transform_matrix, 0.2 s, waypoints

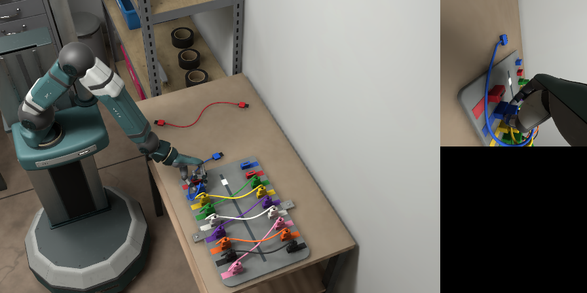R 404 433 44, 64 7 -76, -4 100 6, 9, tips 12 31 123, 15 65 125, 7 45 63. Base. Camera 1357 118 1434, -60 25 -76, 38 92 0
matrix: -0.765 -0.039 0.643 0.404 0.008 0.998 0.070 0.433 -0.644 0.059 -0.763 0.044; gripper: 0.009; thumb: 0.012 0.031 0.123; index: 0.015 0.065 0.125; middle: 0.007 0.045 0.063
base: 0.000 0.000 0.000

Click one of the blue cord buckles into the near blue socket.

matrix: -0.772 -0.044 0.634 0.404 -0.003 0.998 0.065 0.434 -0.636 0.048 -0.770 0.039; gripper: 0.000; thumb: 0.015 0.049 0.117; index: 0.018 0.046 0.118
